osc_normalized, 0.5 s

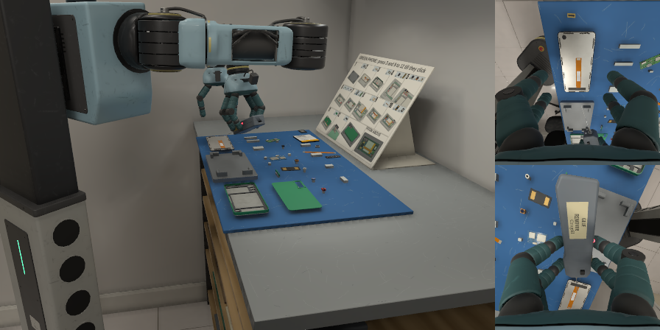R 387 -161 120, -10 -22 -97, -93 36 1, 31, tips 19 -24 130, 19 24 131, -19 26 131, -19 -25 130. L 488 30 113, -9 -10 -99, 76 -65 0, 79, tips 19 48 131, 19 -48 131, -19 -48 131, -19 48 131. Base. Camera -466 -881 401, 72 60 -33, 64 -77 -1

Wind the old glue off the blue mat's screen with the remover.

[0.000, 0.000, 0.000, 0.000, 0.000, 0.000, 0.70, 0.000, 0.000, 0.000, 0.000, 0.000, 0.000, 0.000, 0.000, 0.000, 0.000, 0.000, 0.000, 0.000, 0.000, 0.000, 0.000, 0.000, 0.000, -0.42, 0.000, 0.000, 0.000, 0.000, 0.000, 0.000, 0.000, 0.000, 0.000, 0.000, 0.000, 0.000, 0.000, 0.000, 0.000]
